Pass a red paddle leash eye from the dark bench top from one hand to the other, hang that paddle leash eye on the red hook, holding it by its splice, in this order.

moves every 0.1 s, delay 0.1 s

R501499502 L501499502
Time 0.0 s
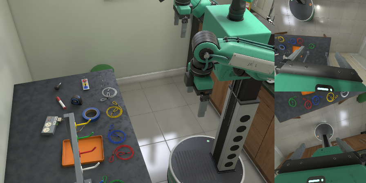C541 R548659539500600500484500599110e524619627 L550661419500600500516500401110e640629416

B503502501
B510507502
R500500500 B519514504
B529520507
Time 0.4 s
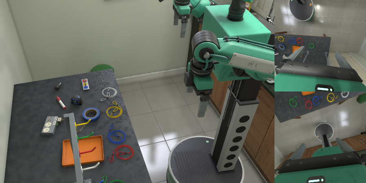C541 R546659536499600500484500599110e520619622 L548661416500600499516499401110e637629413

L497502496 B537526509
B544531510
B549535511
B552537512
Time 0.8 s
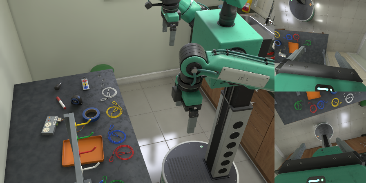C541 R532659519500600500481500598110e507619609 L537662399500600500519500402110e628629402

B553537512
B552537512
B550536512
B546532511
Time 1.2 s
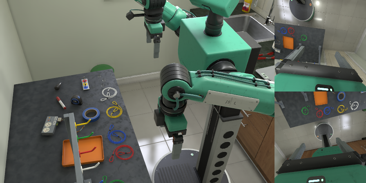C541 R512659493500600500477500597110e481619579 L522662373500600500523500403110e612629377

B540527509
B532522507
B523517505
B513510503
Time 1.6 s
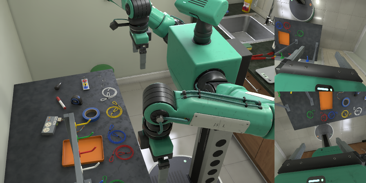C541 R500660477500600500475500597110e468619564 L513662358501600500525500403110e604629365

hold
hold
hold
hold
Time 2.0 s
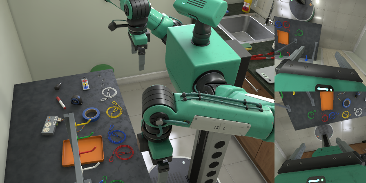C541 R501659478499600500475500597110e467619563 L514661359500600500525500403110e604629364

hold
hold
hold
hold
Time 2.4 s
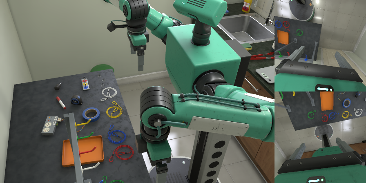C541 R500660476500600501475499597110e467619562 L513662357500600500525500403110e603629364

hold
hold
R499510503500500498500 L507501504502498498500
R496522503501501497500 L514503507505496497500e507498503
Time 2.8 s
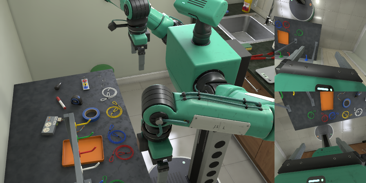C541 R500661477501600500475500597110e467620562 L515662358501600501526501404110e604629364

R493532504501501495500 L520507511508493495500e512495507
R492539506500502494495 L525510515510491494492e513501504
R489546508501502493500 L524517519512490493500e512512497
R485549508501502492492 L521523520513490492486e509516494
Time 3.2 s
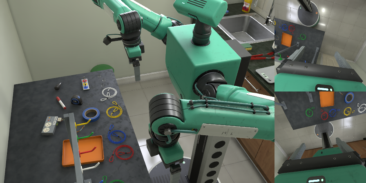C541 R496678479509600502477500597105e460631565 L524667364508598516539512409102e610631365

R483551507501502492500 L516529519514489491500e505515493
R482551507501502492495 L510531519514489491492e501513493
R482550508501502492500 L505531519514489492500
R482550509501502492496 L502532518513489492492
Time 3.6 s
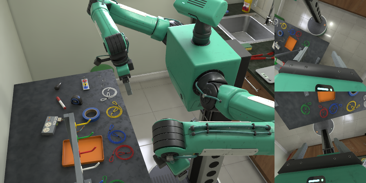C541 R489698481521598503480501598096e454643568 L528679371515592536553523418085e612635363

R482549508501502492500e490536509 L499532517513489492500
R482549508501502493495e492534508 L496531517514489492491
R482550508501502493500e493537508 L494531516514489492500
R482550507501502492496e495536505 L492531515513489492492
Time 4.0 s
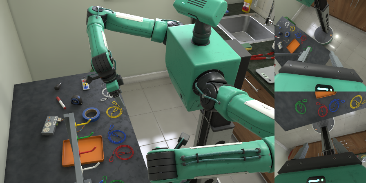C541 R480722484534594504483502599087e448664573 L526695378518579559571531437068e608644358

R482550507501502492500 L490530514513489492500
R483550508501502493495 L489529514513489492492
R484550508501502493500 L488529514513488492500
R485550508501502492495 L487529514513488492491
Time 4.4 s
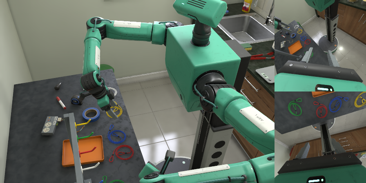C541 R472744487546589505486502599078e447680575 L520708384515563576584532456052e603655353

R487551508501502492500e501533497 L486528513513489492500
R488552507501502493496 L485528513513489492492
R490552507501502493500 L484528513513488493500
R493552507501502492495 L483527513514488493492
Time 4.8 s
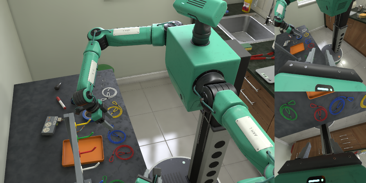C541 R466764489555583505489501599069e448691575 L514720388509547588592529475035e599669349

R496552507501502492500 L482525514514489492500
R500553507501502493496 L481526514513489492492
R505553507501502493500e510534488 L480525515513488492500
R509552506501502493500e512534487 L479524515513488492500
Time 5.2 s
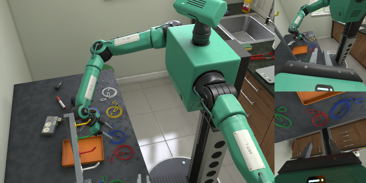C541 R465791491566575505492500600060e452711570 L504733394496524597598519499019e597702351

R515551506500502495500e512533488 L479523516513489492500
R521549505500501497500 L479522517513489492500e493547515
R522541504 L481518516511490493500e496546518
R522533503 L485514515509491495500e498541519
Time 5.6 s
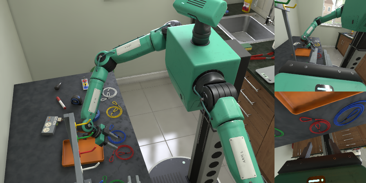C541 R472810493571570504494500600060e456721567 L495742399484508598599507515019e595716355

R519523503 L489510512507493496500e499530515
R514514503 L493506509505496497500e498521511
R507506501 L497502505502498499500e498512506
hold
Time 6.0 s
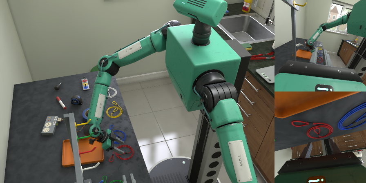C541 R479819494571571504494500600060e459728566 L490746404476500597597500524019e595730362

hold
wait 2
L501499502
R501498502 L502498503
hold
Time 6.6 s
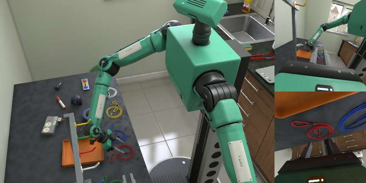C541 R479819494571571504494500600060e459728566 L490746404476500597597500524019e596730362

hold
hold
R501500501500500500493
R503502501
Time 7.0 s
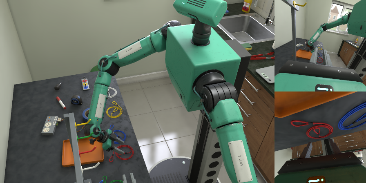C541 R479819494571571504494500600059e459728566 L491746404476500597597500524019e596730361

R504504501500500500487
R504504501
R503503501500499500493
R503504500
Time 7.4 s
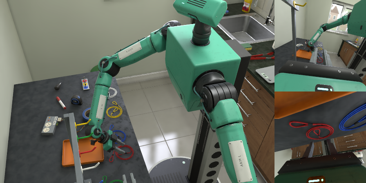C541 R480821494571571504494500600039e460729566 L491746404476500597597500524019e596730361

R504504500500500500493
R504504501
R503504501499500500494
R503504501
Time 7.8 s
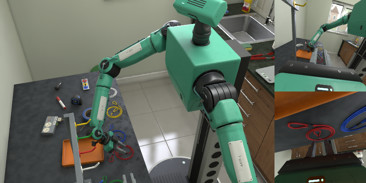C541 R481823494571570504494500600026e461731565 L491746404476500597597500524019e596730361

R503504501500500501493
R503504500
R503505500
R503505501
